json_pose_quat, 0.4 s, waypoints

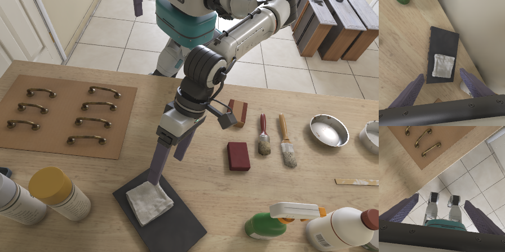R 366 70 250, 0 0 -100, 0 -100 0, 128. L 585 568 147, 41 11 -91, 87 24 42, 100. Camera 728 748 666, -41 -37 -83, -75 65 8
{"right": {"position": [0.366, 0.070, 0.250], "rotation": [0.000, -1.000, 0.000, 0.000], "gripper": 0.128}, "left": {"position": [0.585, 0.568, 0.147], "rotation": [0.132, 0.594, 0.775, 0.172], "gripper": 0.100}}

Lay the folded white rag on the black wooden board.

{"done": true}
